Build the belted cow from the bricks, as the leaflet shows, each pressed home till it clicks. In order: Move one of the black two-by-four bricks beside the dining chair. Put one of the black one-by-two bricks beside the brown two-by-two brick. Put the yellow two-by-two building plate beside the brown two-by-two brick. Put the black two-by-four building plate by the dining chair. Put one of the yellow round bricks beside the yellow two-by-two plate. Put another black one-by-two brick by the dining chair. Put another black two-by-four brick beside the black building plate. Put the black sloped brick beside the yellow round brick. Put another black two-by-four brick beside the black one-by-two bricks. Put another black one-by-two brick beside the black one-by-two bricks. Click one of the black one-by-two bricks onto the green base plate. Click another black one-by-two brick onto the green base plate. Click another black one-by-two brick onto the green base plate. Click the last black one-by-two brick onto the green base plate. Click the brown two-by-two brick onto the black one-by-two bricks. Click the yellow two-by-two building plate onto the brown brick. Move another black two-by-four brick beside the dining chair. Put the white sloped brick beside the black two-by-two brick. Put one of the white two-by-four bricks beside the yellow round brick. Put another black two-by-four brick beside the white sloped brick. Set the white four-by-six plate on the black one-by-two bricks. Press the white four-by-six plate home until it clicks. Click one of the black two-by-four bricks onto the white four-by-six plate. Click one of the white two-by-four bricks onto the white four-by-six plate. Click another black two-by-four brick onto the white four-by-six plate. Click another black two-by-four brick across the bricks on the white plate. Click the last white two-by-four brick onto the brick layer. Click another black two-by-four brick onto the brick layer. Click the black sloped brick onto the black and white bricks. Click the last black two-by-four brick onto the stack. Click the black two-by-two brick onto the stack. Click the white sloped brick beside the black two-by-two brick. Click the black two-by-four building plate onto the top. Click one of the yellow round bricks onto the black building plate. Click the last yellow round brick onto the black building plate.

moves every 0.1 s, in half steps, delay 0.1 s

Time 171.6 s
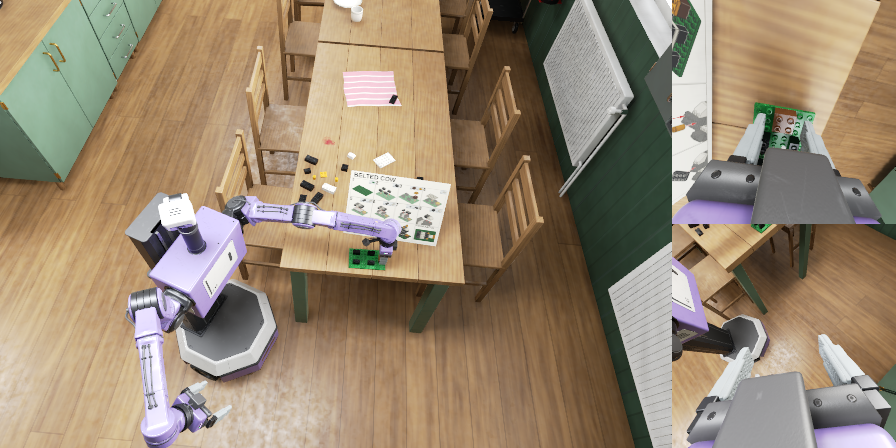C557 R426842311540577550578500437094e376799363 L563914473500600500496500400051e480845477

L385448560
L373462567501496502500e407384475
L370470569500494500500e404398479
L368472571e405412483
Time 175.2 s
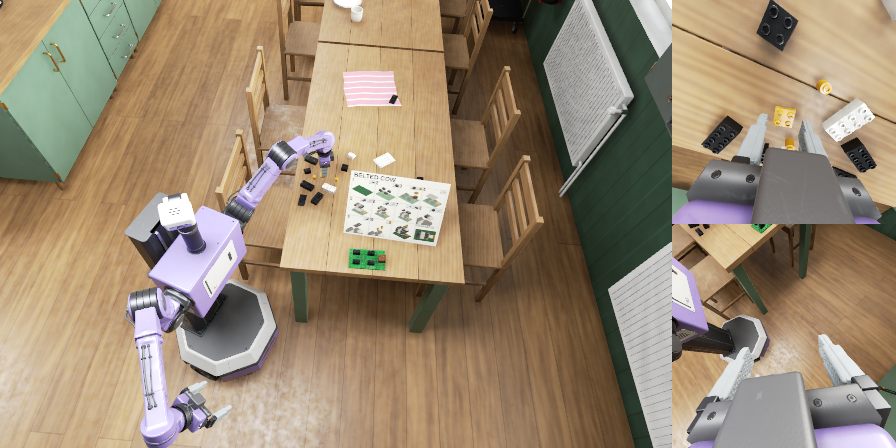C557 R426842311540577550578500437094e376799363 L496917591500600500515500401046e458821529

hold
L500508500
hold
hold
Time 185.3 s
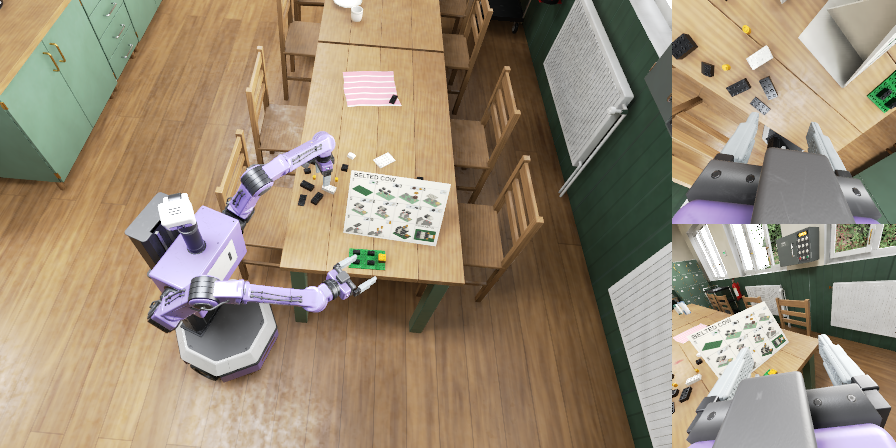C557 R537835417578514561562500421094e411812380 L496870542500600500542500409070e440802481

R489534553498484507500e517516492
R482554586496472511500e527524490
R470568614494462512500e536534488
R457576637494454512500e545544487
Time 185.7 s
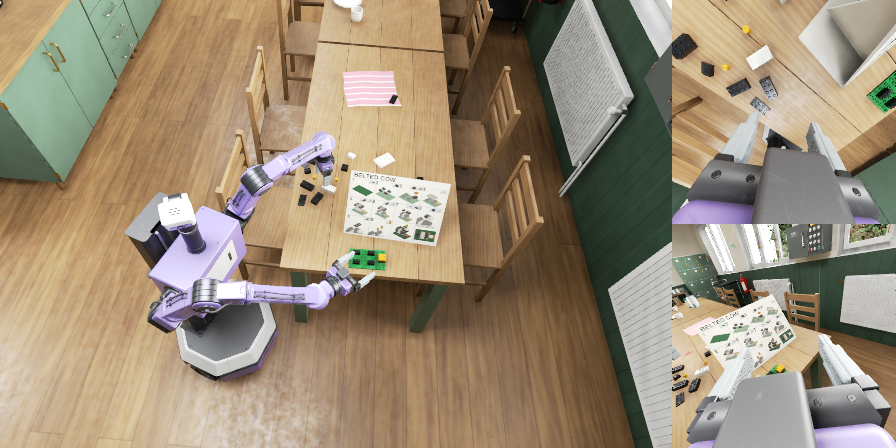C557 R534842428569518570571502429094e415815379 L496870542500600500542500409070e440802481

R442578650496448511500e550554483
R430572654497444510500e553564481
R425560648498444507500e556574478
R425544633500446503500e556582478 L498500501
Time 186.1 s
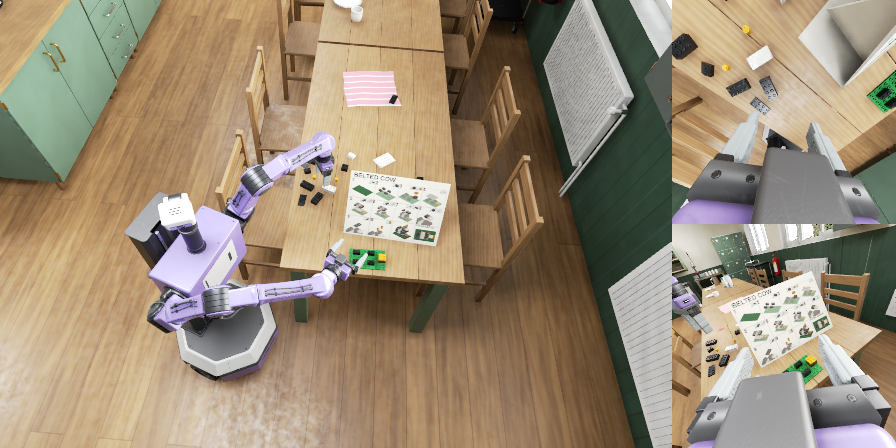C557 R527853449549523584586504449094e421821377 L496870542500600500542500409070e440802481

R432528610502450499500e553586481
R443514585505458496500e550590480
R461504559505466494500e544592482 L500500500
R479500533507476492500e540592483
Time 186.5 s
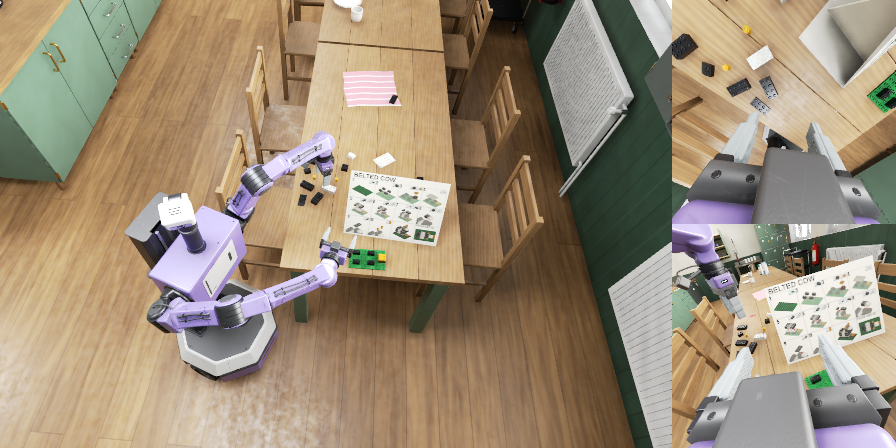C557 R516857467526522594596504473094e429834374 L496870543500600500542500409070e440802481

R500498510506486491500e531586485
R516500491e526582488
R526504478504500495500e519572488
R529508471e514562492
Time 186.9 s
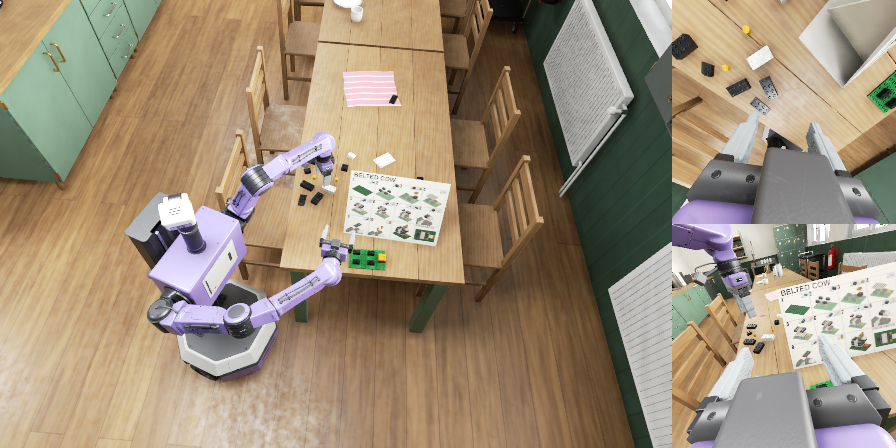C557 R517857468519519596598501481094e435850371 L496870543500600500542500409070e440802481

R529510471503504498500e511552494
R522508476503504498500e506536495
R516506485502504499500e503524498
hold
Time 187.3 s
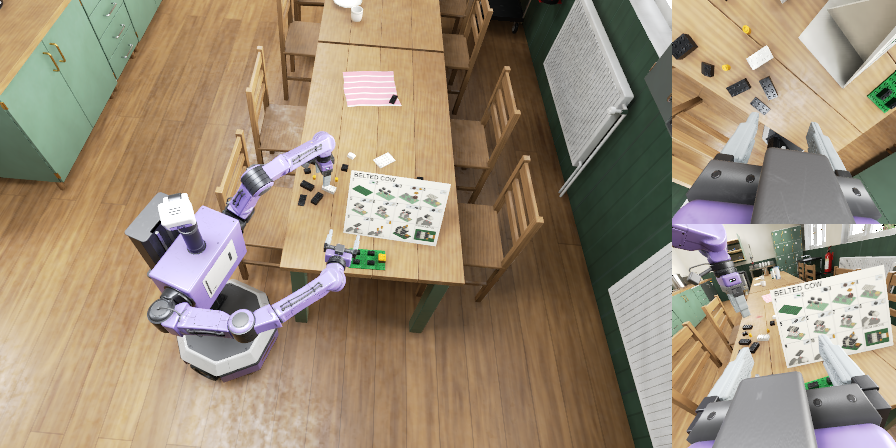C557 R521859464521517596598500479094e436857370 L496870542500600500542500409070e440802481

R503500498
hold
hold
hold
B494500501
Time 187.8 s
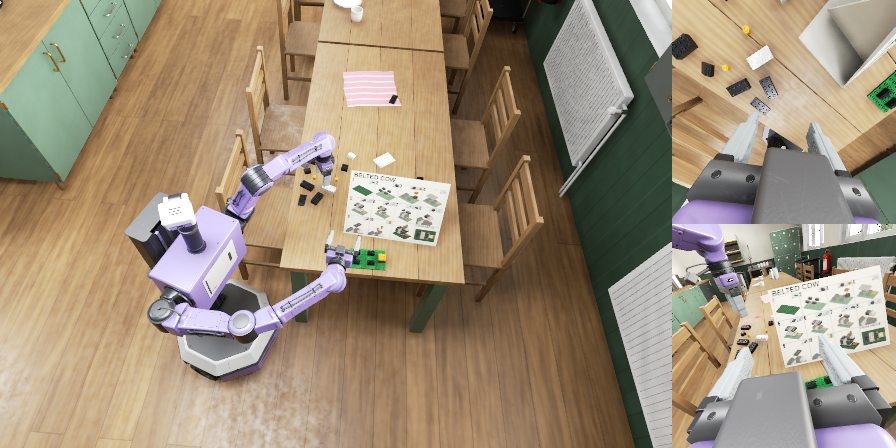C557 R521859464521517596598500478094e436857370 L496870543500600500542500409070e440802481

B483500504
B468500506
B455500507
B444500509
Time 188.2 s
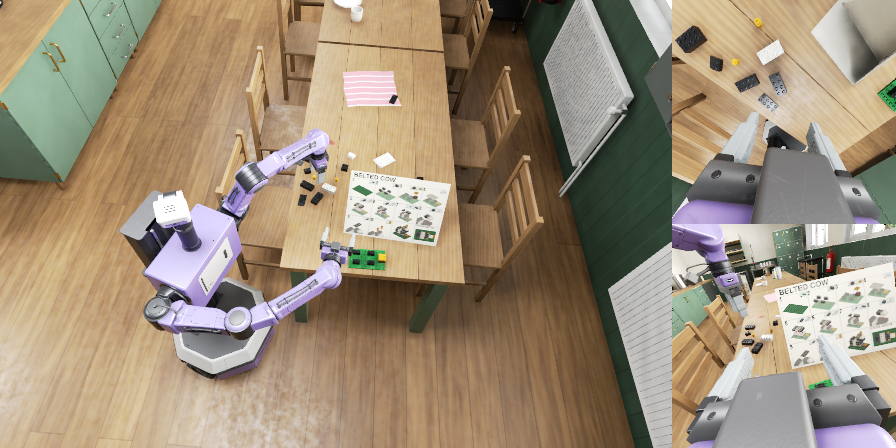C557 R511859471519517597598500480094e427857376 L485871549500600500543500410070e429802487

B438500512
B435499513
B436499514
B441500512
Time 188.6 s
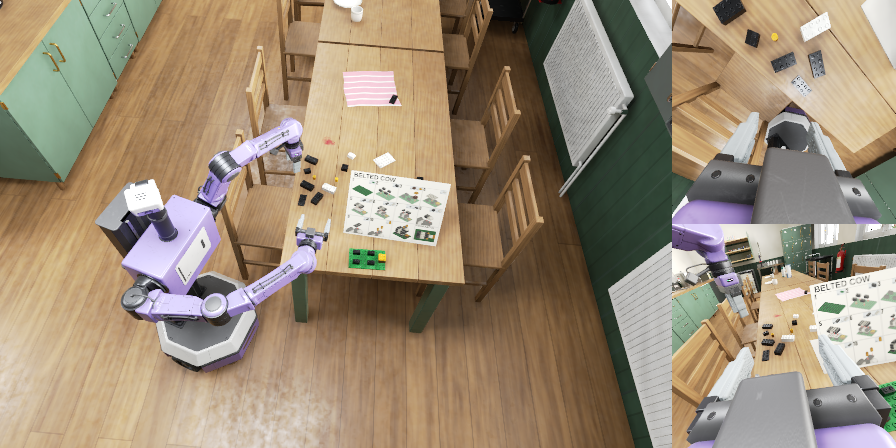C557 R485859486516517597599500484094e406857388 L456870563500600500547500412070e403802499

B450500509
B461500508
B475500507
B491500502
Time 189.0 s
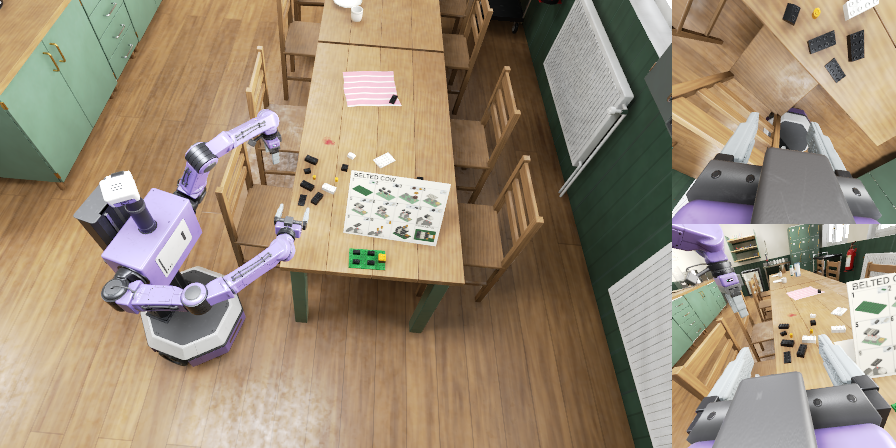C557 R468858495514517598599500486094e392857395 L437870571500600500549500413070e387802506

B506500493
B518500479
R507504492 B530499463
L504500495 B540498449
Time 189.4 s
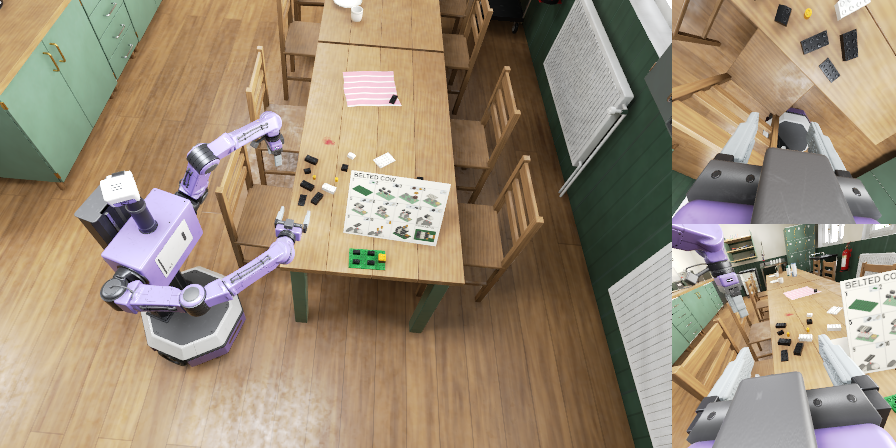C557 R473859488518517597598500482094e392857392 L445870566500600500545500411070e390802503

L505500494 B549498439
R502502493 B555497431
B560496425
R499500496500502500500 B560496421
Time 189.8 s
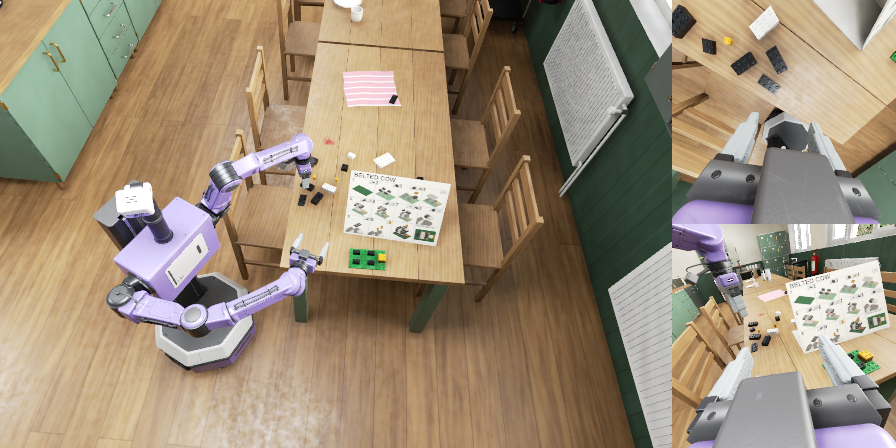C557 R494859452535517592594500465094e396858374 L481870533500600500528500404070e413802484

B559496425
B554497431
R497496502 B548497439
L497498502 B539498450
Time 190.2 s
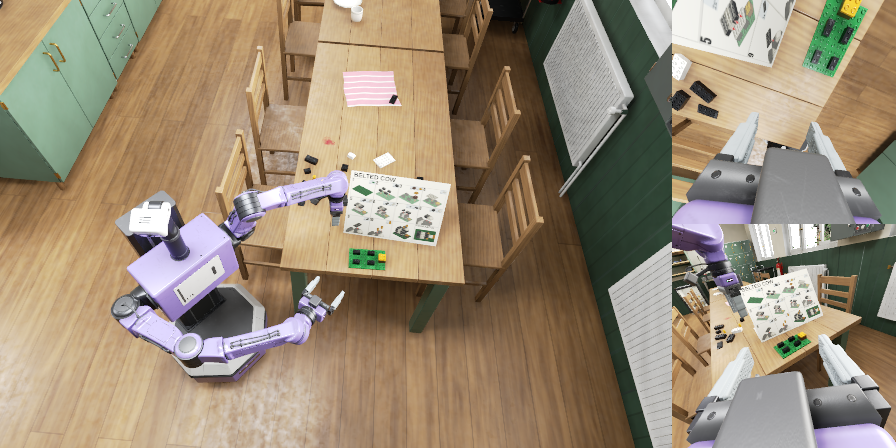C557 R510859401555517581583500444094e396857345 L515870484500600500506500400070e441802448

B528499463
R498498507 B516499480
L496498508
R498496511499498498500 L496498511 B503500501
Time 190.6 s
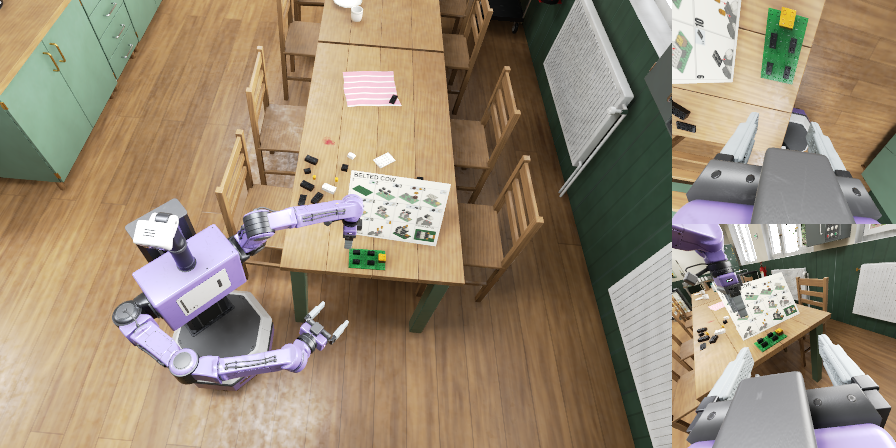C557 R512859385561517577578500438094e395857337 L524870467500600501498501400070e446802437

B505500504
B510500505
B514500506
B518500508
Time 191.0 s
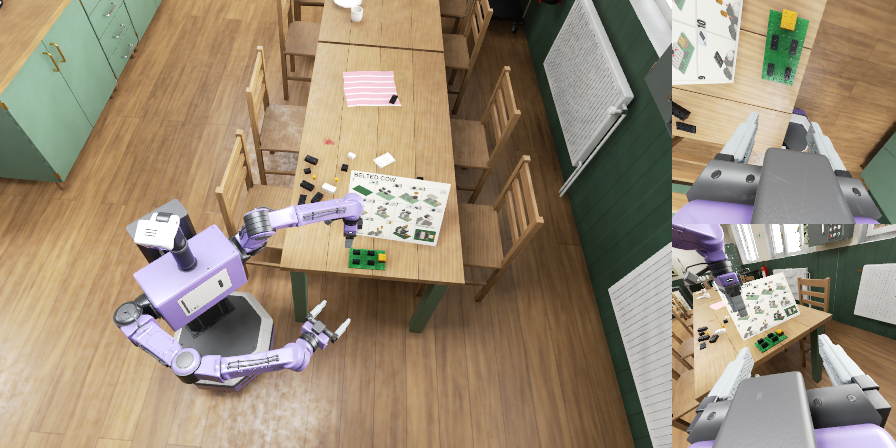C557 R514859386560517578579500439094e397857337 L525870468500600500499500400070e448802436

L500500500 B521500511
B525500513
B528500515
B532500516
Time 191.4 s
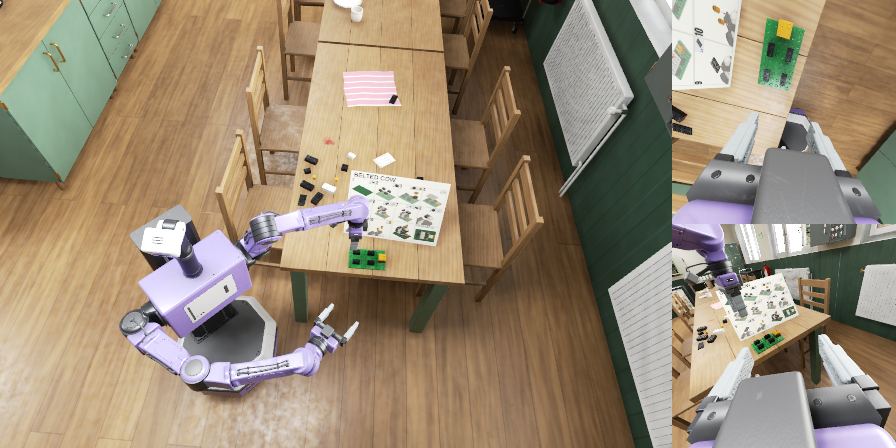C557 R523859383557517580581500442094e408857329 L531870465500600500503500400070e455802430

B535500518
B538500520
L500500500 B541501521
B545501523
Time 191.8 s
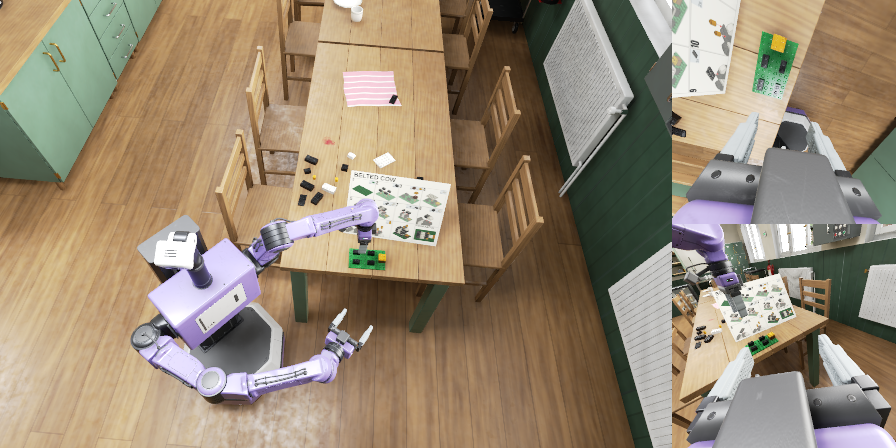C557 R534859380554517583584500445094e419857323 L538870462500600500507500400070e463802425

R501502502 B548501524
B551501524
B554501526
R500500500 B556501527
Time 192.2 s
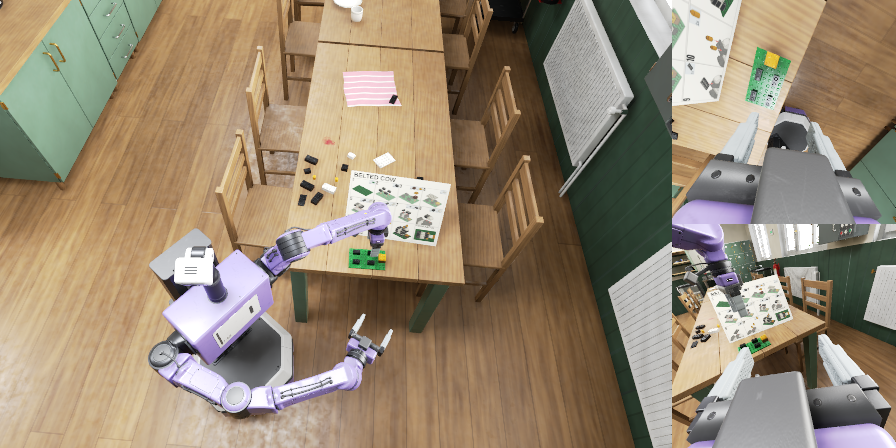C557 R551859376548517586587500451094e440858312 L549870459500600500514500401070e476802417

B559502529
B561502530
B564502531
B566502531
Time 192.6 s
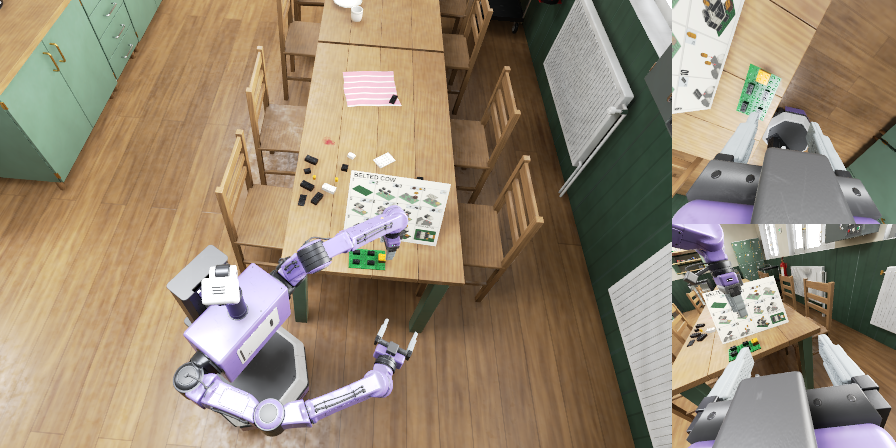C557 R574859373540517590591500459094e473858298 L565870455500600500523500403070e498802406

L500500500 B569502533
B570502533
B572502534
B574503535
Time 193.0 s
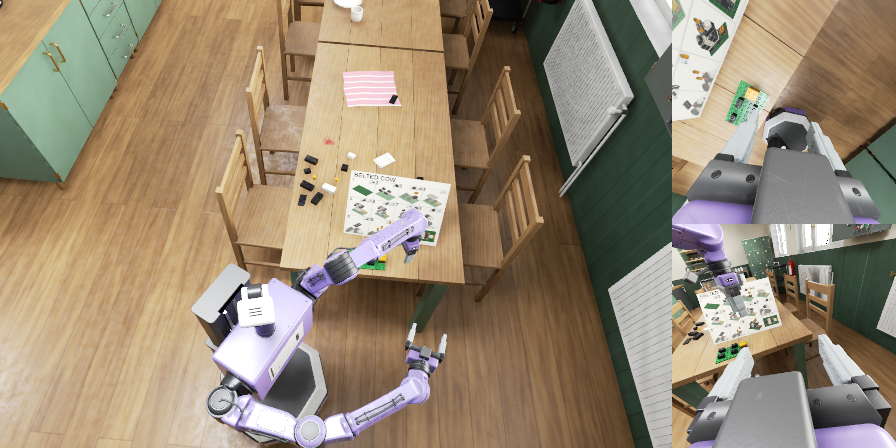C557 R596859372532517593594500467094e497858290 L580870453500600500531500405070e514802400

B576503535
B577503535
B577503535
B578503536
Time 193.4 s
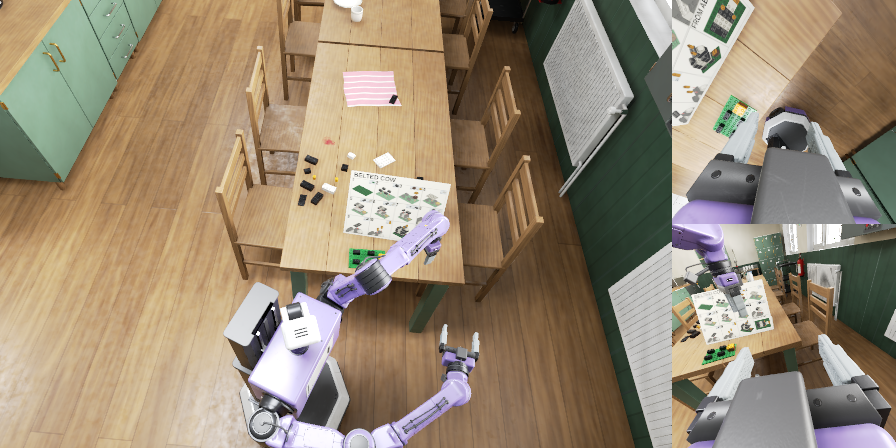C557 R623859373523517596597500477094e532858281 L598870452500600500540500409070e539802393

B580503536
B581503537
B581503538
B581503537
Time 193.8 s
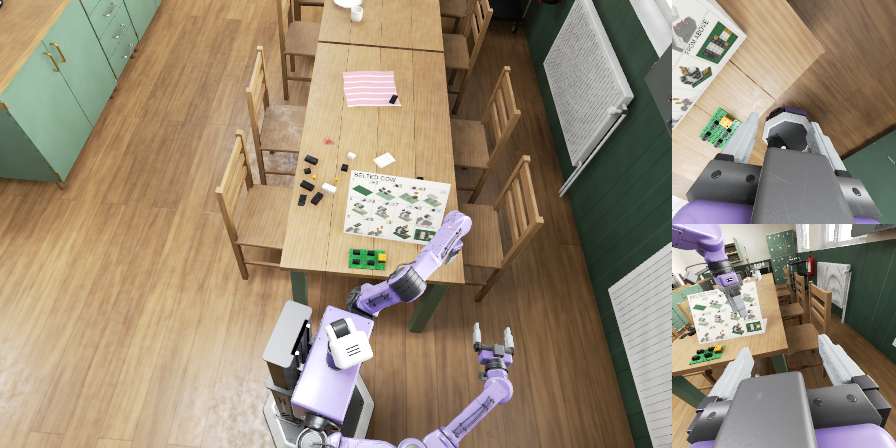C557 R654859378511517598599500489094e580858276 L621870454500600500551500414070e571802387

B582503537
L498500501 B582503538
B582503538
B581503538
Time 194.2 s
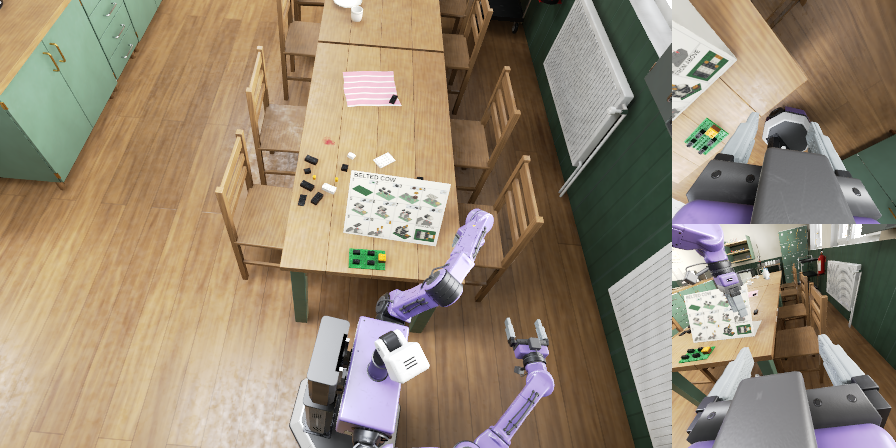C557 R682859386500517599600500500094e620858276 L640870457500600500560500420070e599802385

B581503538
B580503537
B579503537
B578503536
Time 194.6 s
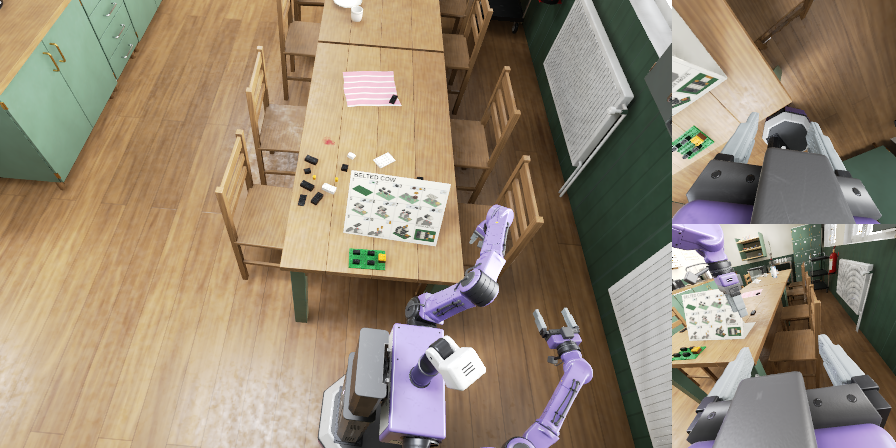C557 R708859396489517598599500511094e658858280 L659870463500600500569500427070e626802387

B577503536
B576503535
B575503534
B573503533
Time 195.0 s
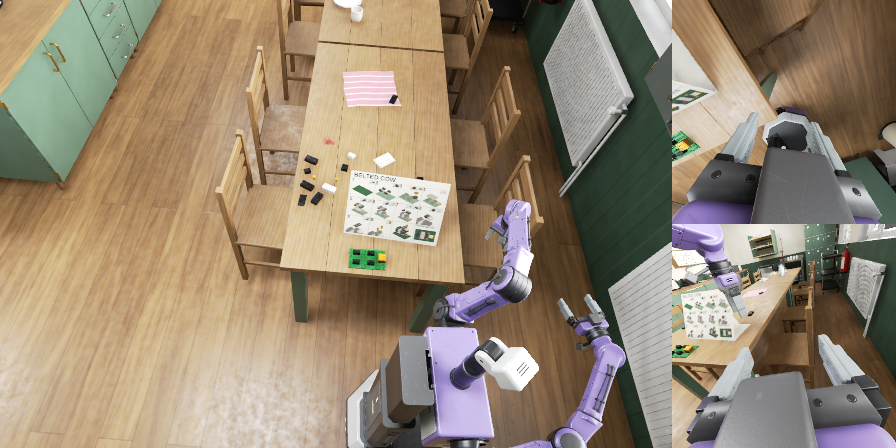C557 R729859408480517597598500520094e686858286 L674870469500600500575500434070e645802390

B571503532
B569502531
B568502530
B566502530
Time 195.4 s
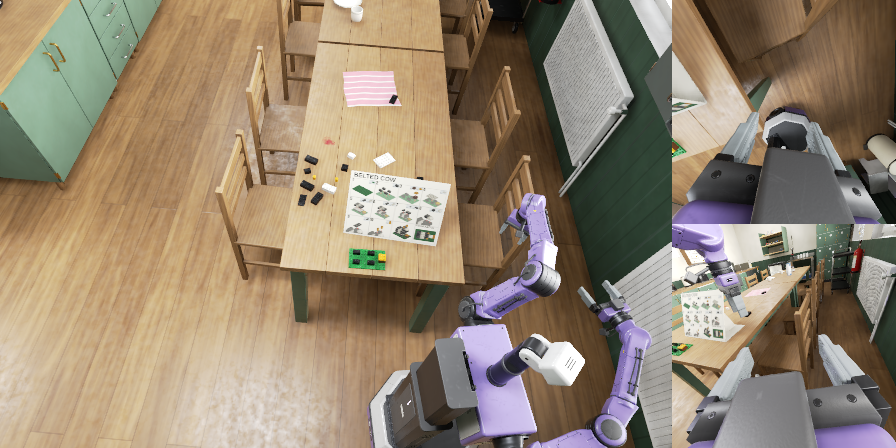C557 R750859421472517594596500529094e719858296 L690870477500600500581500441070e668802396

B563502530
B560502527
B558502527
R497498500 B555502525
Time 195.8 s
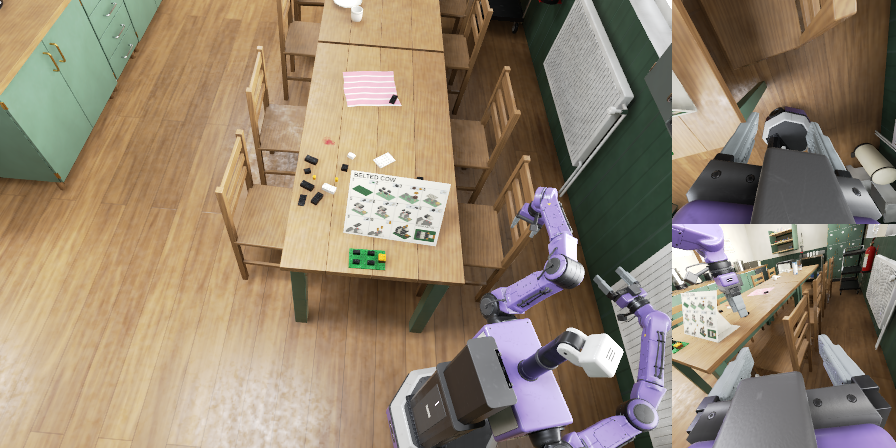C557 R768859435463517591593500537094e748858308 L703870486500600500586500448070e689802403

B552502523
L500500500 B549501521
B547501519
B544501518
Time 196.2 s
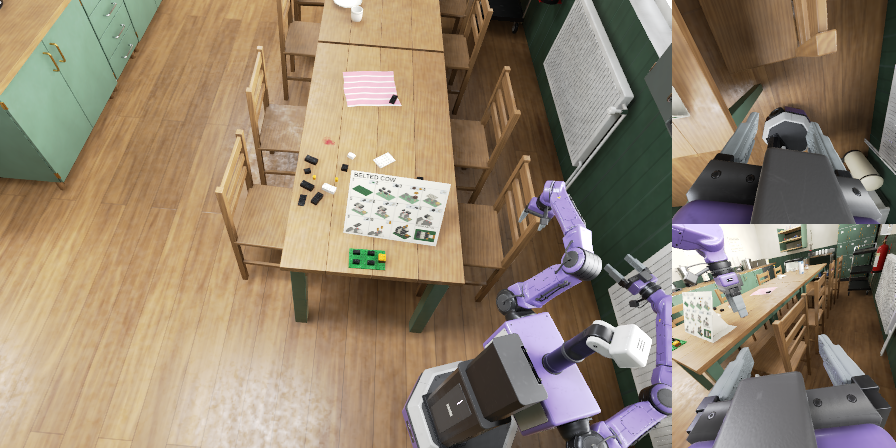C557 R783859449456517588590500544094e775857323 L714870494500600500589500455070e709802412

R500500497 L502498499 B540501518
B537501515
R499498498 B534501513
B530501512
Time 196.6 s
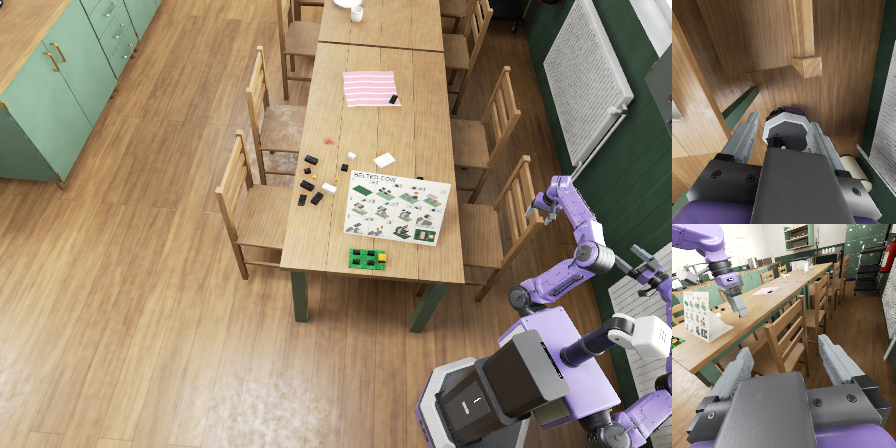C557 R791859458452517586587500549094e788858330 L720870500500600500591500460070e717802416

B526500510
B523500508
B520500507
B516500507
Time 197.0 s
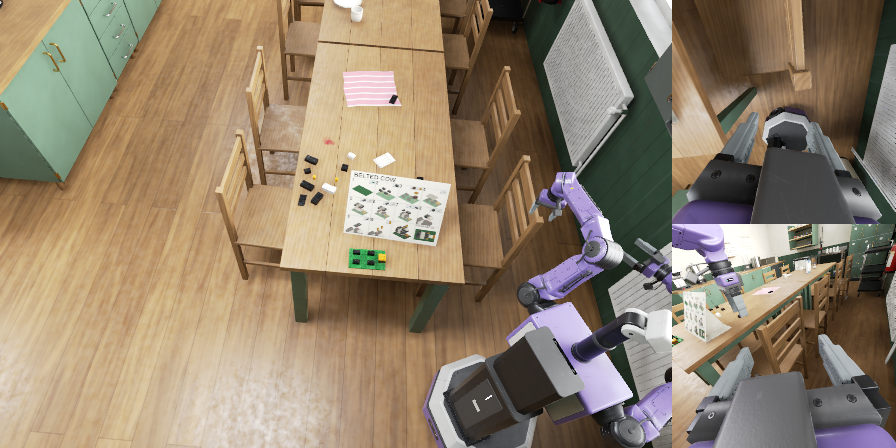C557 R797859464449517585586500551094e799857337 L725870504500600500593500462070e726802421

B512500506
B509500505
B505500504
B504500504
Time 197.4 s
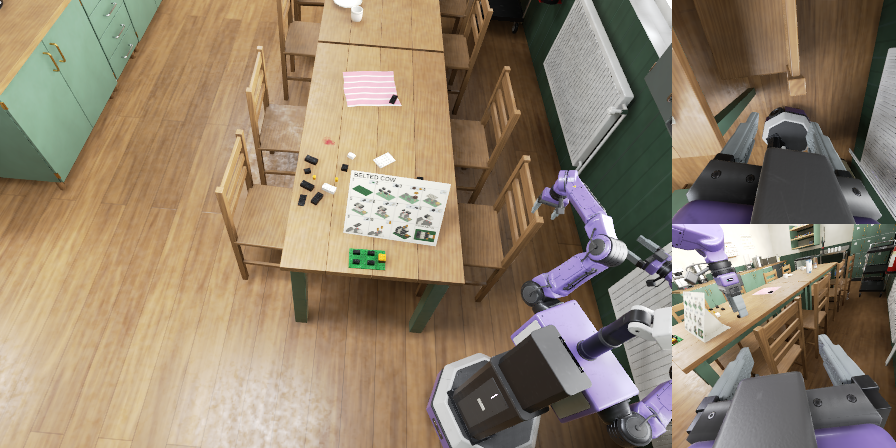C557 R800859467449517584585500552094e804857340 L728870506500600500593500464070e730802423

B509500509
B520501517
B532501526
L504504505 B544501532
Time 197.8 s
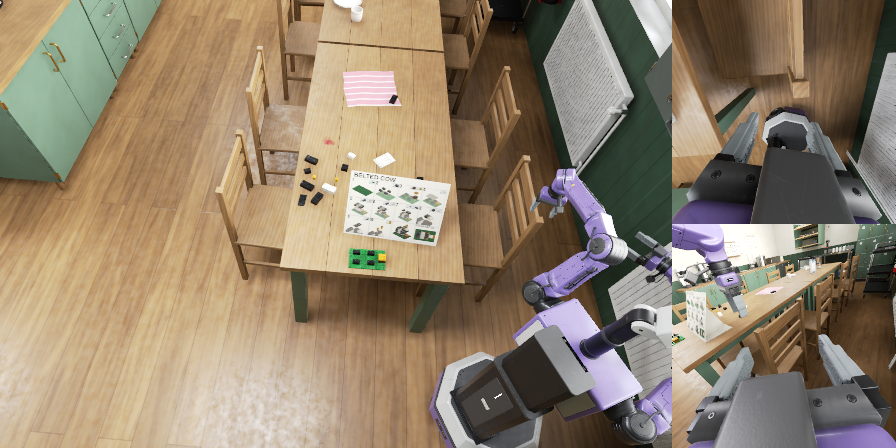C557 R800858474444517581582499557094e812857348 L726870509500600500595500468070e733802427

R504504505 B553502537
B561502545
L498502501 B566503550
B569503553
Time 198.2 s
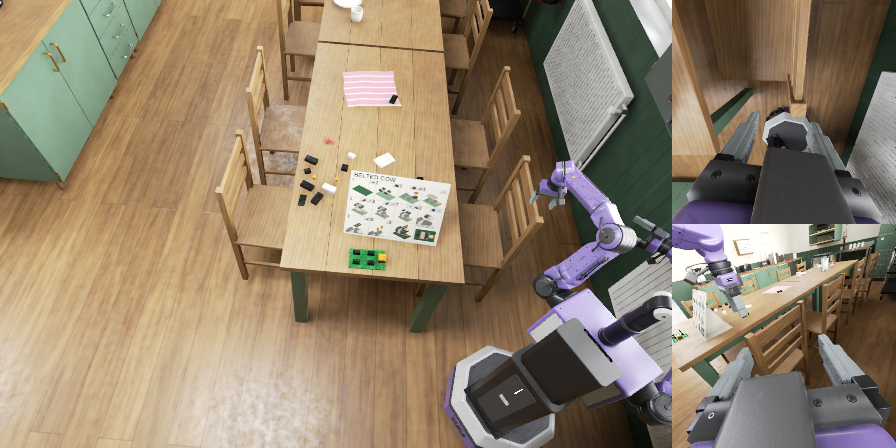C557 R807859495435517574575499566094e833857371 L728870521500600500598500480070e745802440

B569503555
B567503553
B563503551
B557503546
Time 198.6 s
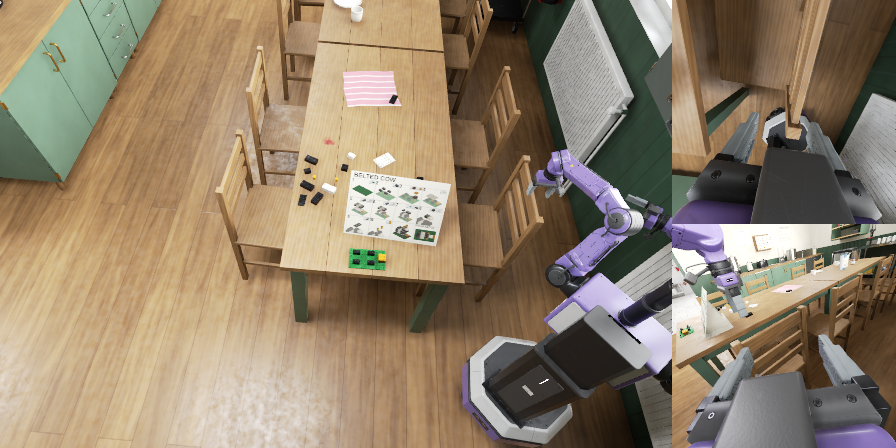C557 R809859521424517563564500577094e853857402 L727870534500600500600500495070e756802456

B549502538
L499498498 B539501529
B528501520
B515501512
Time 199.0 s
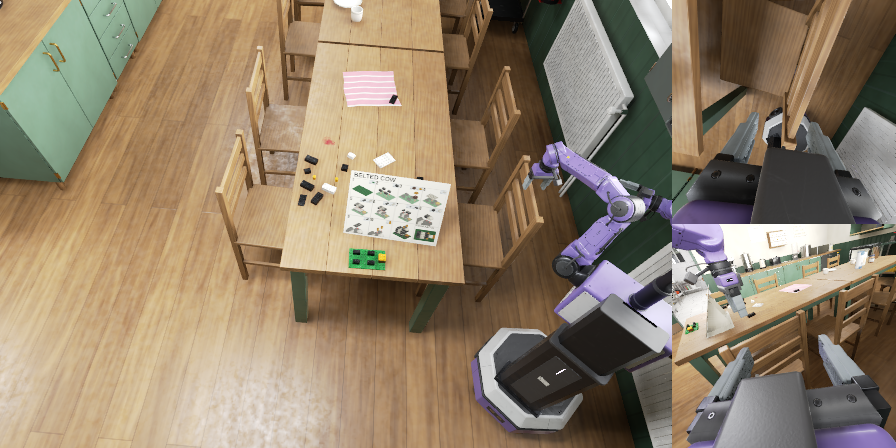C557 R809859536419517556557500582094e863858422 L726870543500600500600500504070e762802467

R501496494 L499498496
hold
hold
R500500500
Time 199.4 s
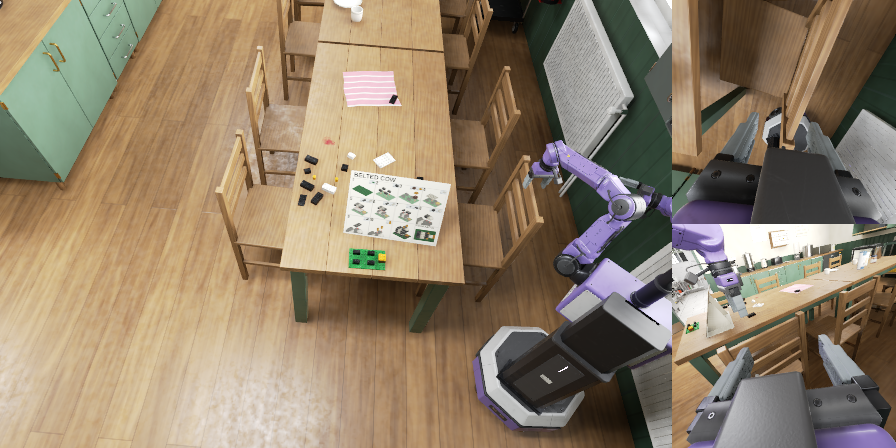C557 R809859536419517556556499583094e864858423 L726870543500600500600500505070e762802468

hold
L501500502
hold
hold
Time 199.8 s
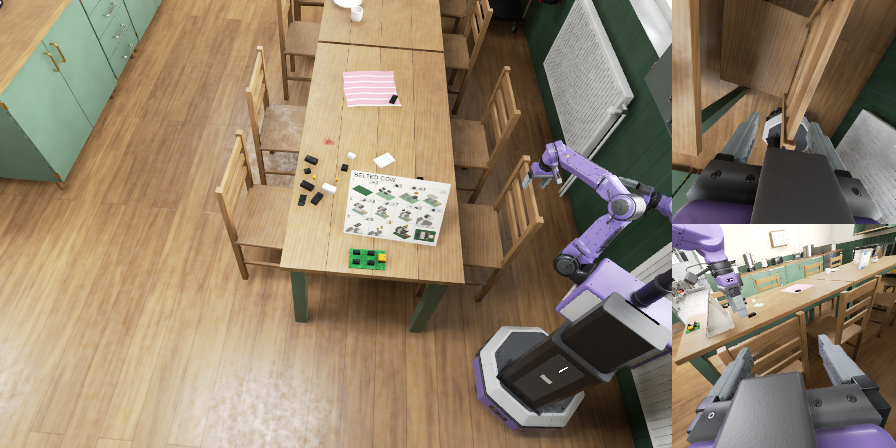C557 R808859537418517555556500583094e864857424 L726870543500600500600500505070e762802468

hold
hold
B502500502
B508500506
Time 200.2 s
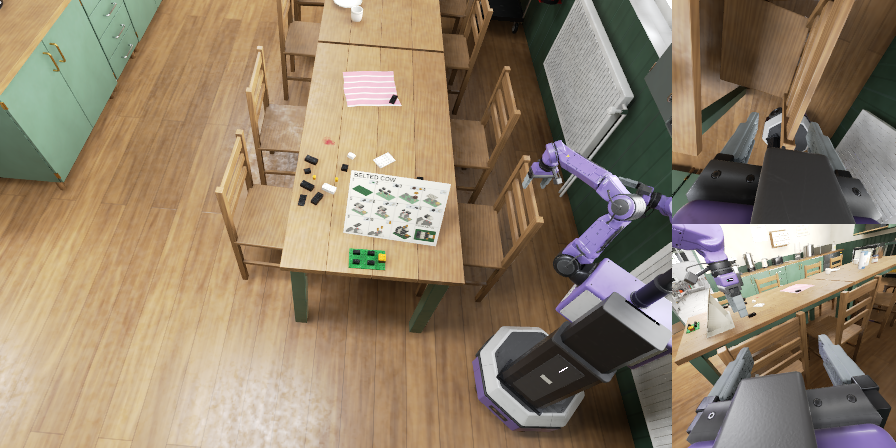C557 R808859537418517555556500583094e864857424 L726870543500600500600500505070e762802468

B517500513
B527500520
B536501525
R501502504 L501502502 B544501530
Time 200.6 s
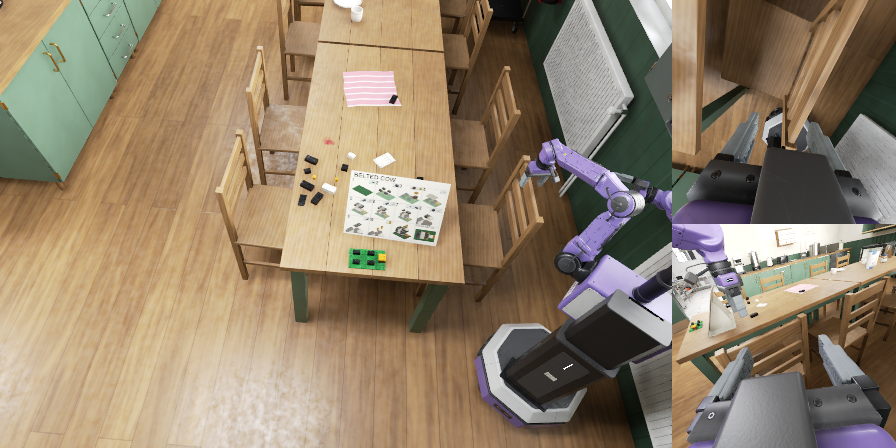C557 R805859544416517551551499586094e867857432 L723870545500600500599500511070e763802472

L500500500 B551501537
B557502543
L498500501 B563502551
R498502501 B568503554
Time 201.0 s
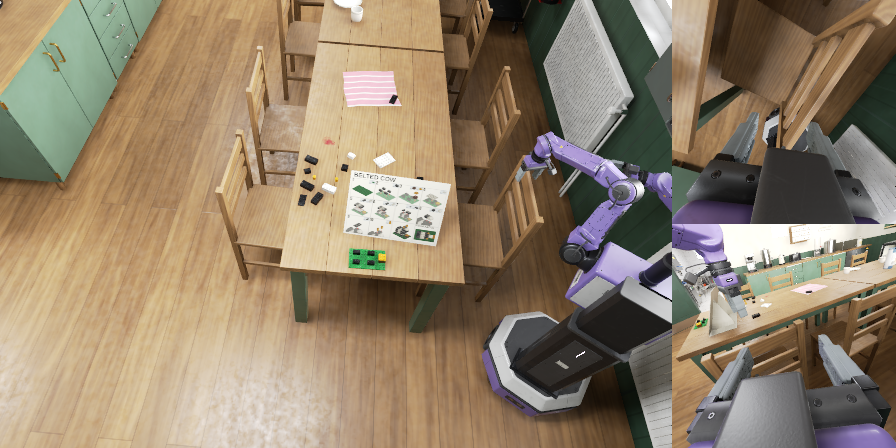C557 R800859567409517539539499592094e877857466 L719870556500600500597500524070e769802490

B571503557
B573504561
B574504561
B574504561
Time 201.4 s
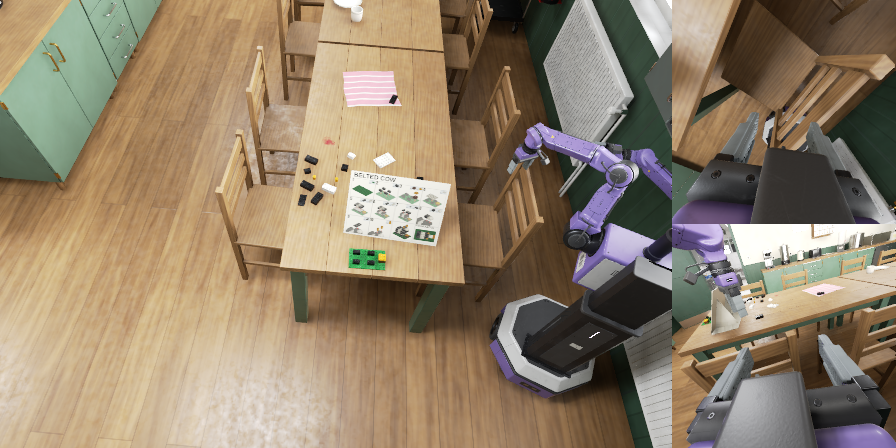C557 R790859592404517523523500597094e882857506 L711870568500600500591500540070e771802511

B573504559
B570504558
B566503554
B561503549
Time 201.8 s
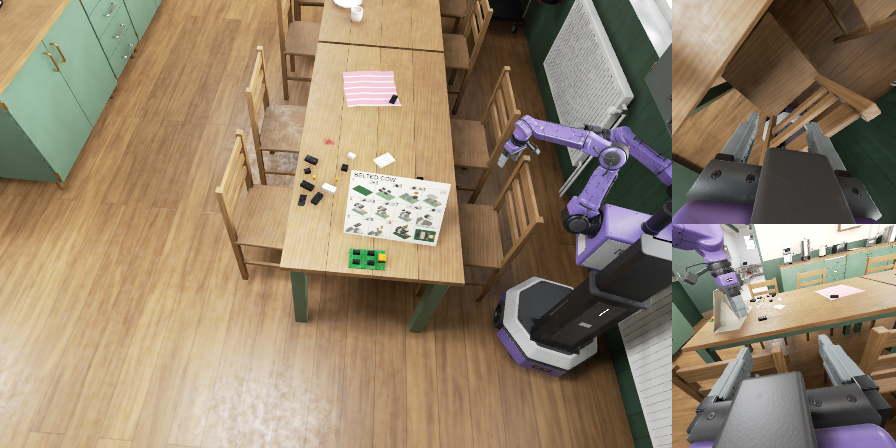C557 R775859615402517507507500600094e881857545 L701870578500600500584500555070e770802532

B555502545
B548502540
B541501533
B533501527
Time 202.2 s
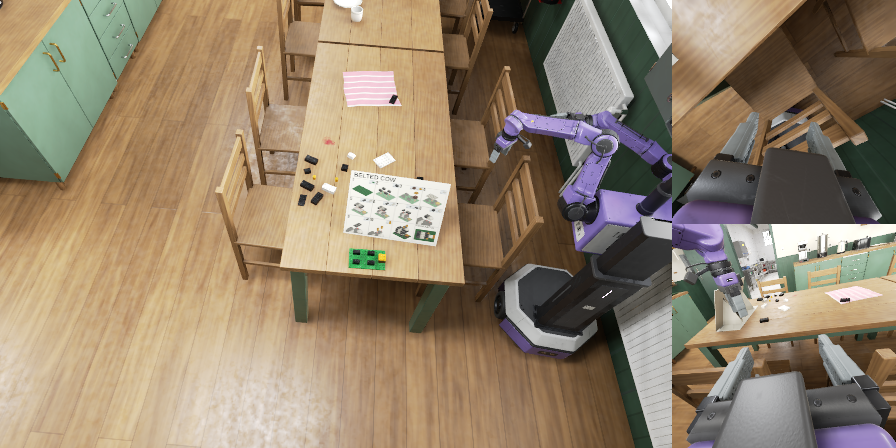C557 R764859628402517496496500600094e877857567 L694870584500600500577500564070e768802544

B523501519
L502498499 B513501512
R503496498 L502498499 B506500505
B505500502
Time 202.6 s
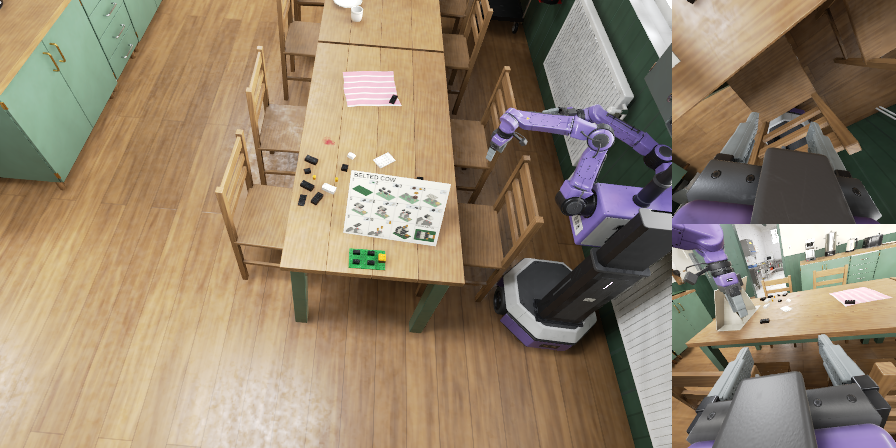C557 R758859634402517491491500600094e873857581 L691870587500600500574500567070e766802551

B509500502
B516501502
B523501502
B530500500
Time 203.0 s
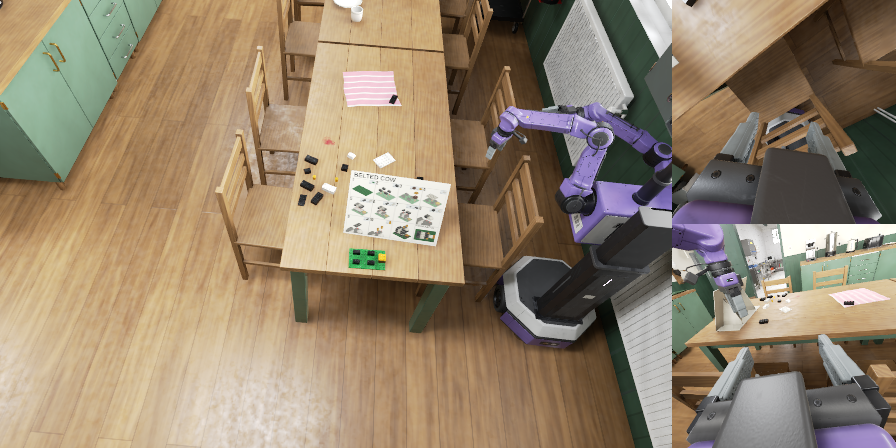C557 R758859639402517490490500600094e873857588 L691870591500600500573500568070e766802557

B536500497
B542500498
R501502502 B547500499
B553500499
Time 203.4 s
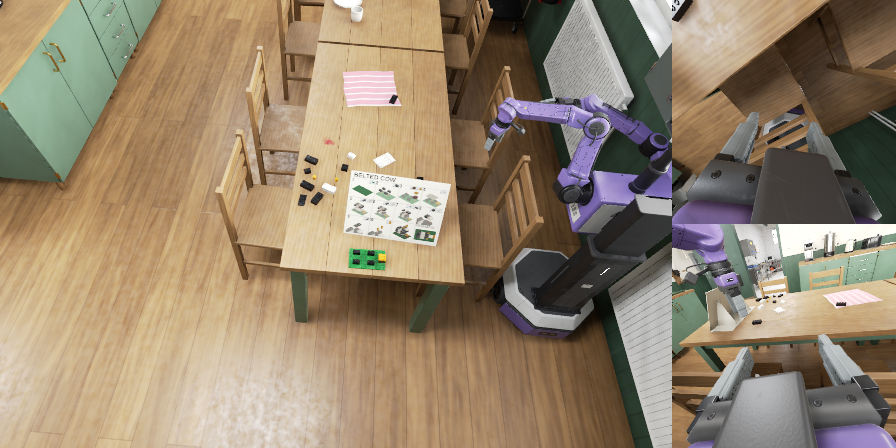C557 R759859655402517490490499599094e874857604 L692870607500600500573500568070e767802573

B557500500
B562500501
B565500501
B569500501
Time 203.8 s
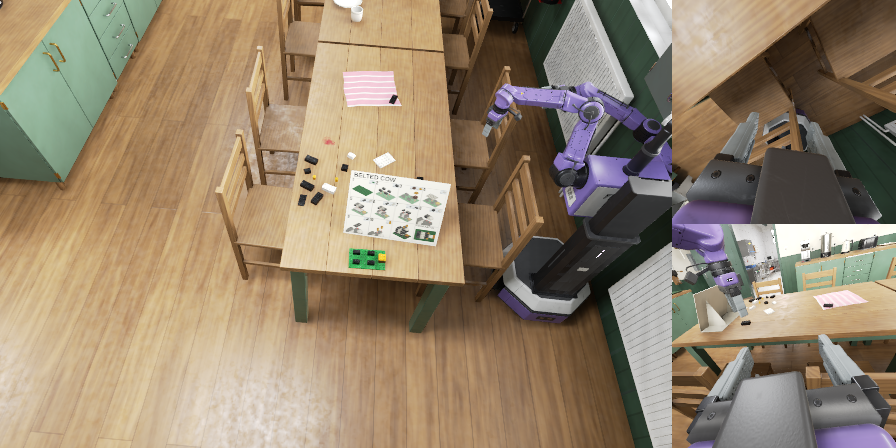C557 R760859679402517490489500599094e876858629 L693870631500600500573500568070e769802597

B572500501
B575500502
B576500502
B577500503
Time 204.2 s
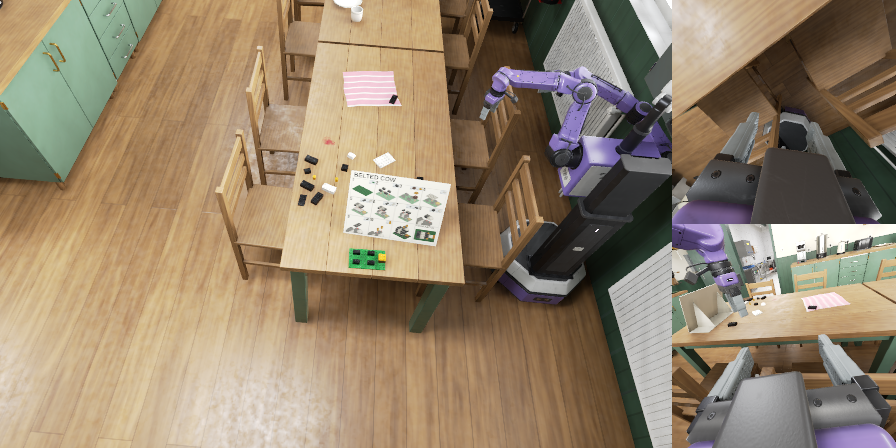C557 R761859705402517489489500599094e877858652 L695870656500600500572500569070e771802619

B578500503
B579500503
B578500503
B577500503
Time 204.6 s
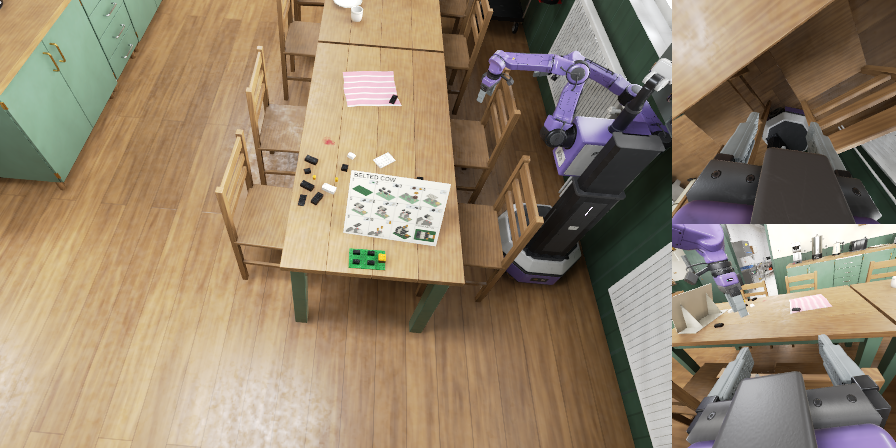C557 R762859741402517488488500599094e879857692 L697870691500600500572500570070e773802658

B576500503
B574500503
B571500504
B567500504
